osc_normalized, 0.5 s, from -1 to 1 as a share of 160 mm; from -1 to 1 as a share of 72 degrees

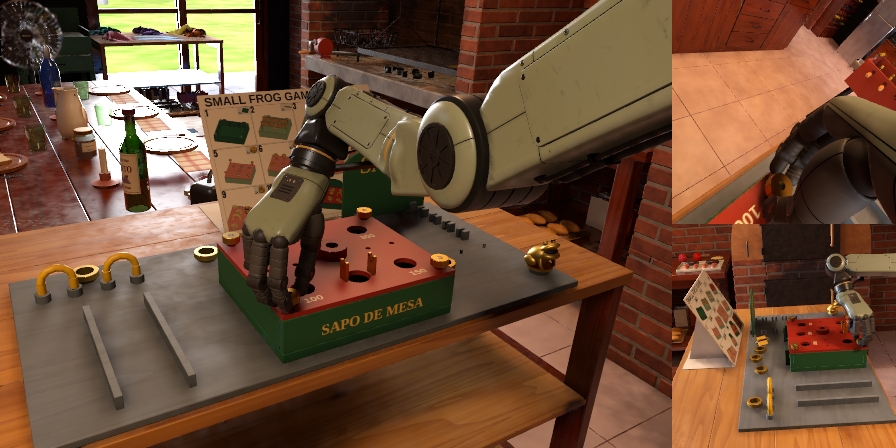R 659 155 114, 0 0 -100, -61 79 0, 23, tips 19 35 149, 31 77 150, 9 77 150, -13 48 79. Base. Camera -43 308 522, 88 -27 -39, -28 -96 3

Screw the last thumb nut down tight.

[0.003, 0.003, 0.001, 0.002, 0.000, -0.250, 0.91, 0.006, 0.056, -0.017, -0.004, -0.025, -0.006, -0.006, -0.018, -0.010, 0.000, 0.000, -0.022, 0.000, 0.000, 0.000]
